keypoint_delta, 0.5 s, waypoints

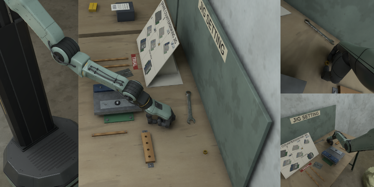R 91 1226 1052, 0 100 -1, 100 0 -3, 14, tips 22 33 129, 23 79 130, 8 53 90, -14 49 80. Base. Camera 1223, 0 70 72, 100 0 0

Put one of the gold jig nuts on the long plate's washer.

R500502500506500500492500500t500505500i500495501m501500500r500500500 B500500500
